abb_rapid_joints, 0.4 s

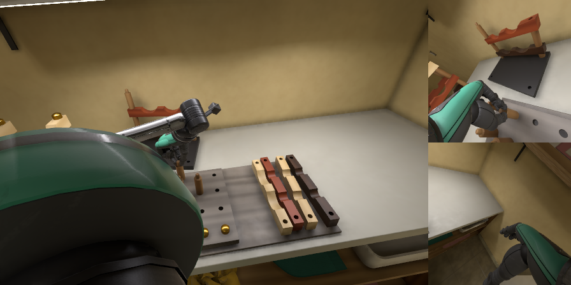R joints 84 35 -51 115 58 -110 61, 464 -92 333, 0 0 -100, 100 0 0, 96, tips 15 -12 123, 21 106 124, 4 106 125, -13 107 122, -28 104 102. L joints -51 62 53 126 38 -112 111, 250 559 114, -2 3 -100, 31 -95 -3, 4, tips 15 -33 125, 23 -49 125, 7 -56 126, -10 -40 66, -21 -39 59. Torso joints 298. Base. Head 56 33. Camera 83 74 520, 44 69 -57, 82 -57 -6
T_ROB_R: MoveAbsJ [84.3,35.0,-51.0,115.3,58.2,-110.5,61.3], vmax, fine, tool0;
T_ROB_R: g_MoveTo 96.0;
T_ROB_R: Set_thumb [14.9,-12.0,123.1];
T_ROB_R: Set_index [21.1,105.6,124.2];
T_ROB_R: Set_middle [3.9,106.3,125.3];
T_ROB_R: Set_ring [-12.6,106.7,121.6];
T_ROB_R: Set_little [-28.1,104.4,102.2];
T_ROB_L: MoveAbsJ [-51.4,61.9,53.1,125.7,38.5,-112.2,111.2], vmax, fine, tool0;
T_ROB_L: g_MoveTo 4.4;
T_ROB_L: Set_thumb [14.9,-33.0,124.6];
T_ROB_L: Set_index [23.1,-49.0,125.2];
T_ROB_L: Set_middle [6.6,-55.8,125.8];
T_ROB_L: Set_ring [-9.9,-40.1,65.6];
T_ROB_L: Set_little [-21.4,-39.0,59.4];
Set_torso [297.7];
Set_base [0.0,0.0,0.0];
Set_head [55.5,32.6];

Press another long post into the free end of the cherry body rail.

T_ROB_R: MoveAbsJ [84.6,34.8,-51.0,115.1,58.3,-110.6,61.3], vmax, fine, tool0;
T_ROB_L: MoveAbsJ [-52.0,66.0,62.6,121.7,42.8,-114.2,103.8], vmax, fine, tool0;
T_ROB_L: g_MoveTo 0.0;
T_ROB_L: Set_thumb [15.4,-40.2,122.8];
T_ROB_L: Set_index [23.6,-49.8,125.8];
T_ROB_L: Set_middle [5.6,-51.8,123.8];
T_ROB_L: Set_ring [-9.9,-41.1,61.3];
T_ROB_L: Set_little [-21.0,-40.0,55.2];
Set_torso [296.1];
